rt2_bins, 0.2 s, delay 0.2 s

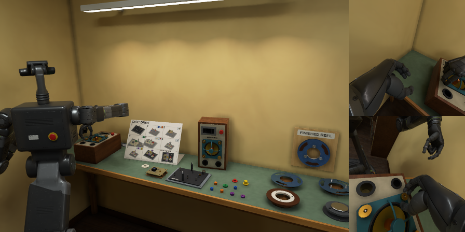R 468 -83 157, 1 0 -100, -32 95 0, 28, tips 15 25 124, 24 68 126, 6 68 125, -10 40 66, -21 39 60. L 403 130 221, 25 -66 -71, -94 -35 0, 29, tips 15 -25 124, 24 -68 125, 6 -69 126, -10 -40 66, -21 -39 60. Base. Camera -1505 -610 836, 96 -7 -26, -8 -100 -2

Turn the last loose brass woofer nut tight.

0 127 129 127 128 129 143 204 128 131 129 128 125 128 128 125 129 128 128 128 128 128 128 128 129 128 128 128 128 177 128 128 128 128 128 128 128 128 128 128 128 128 128 128 128 128 128 128
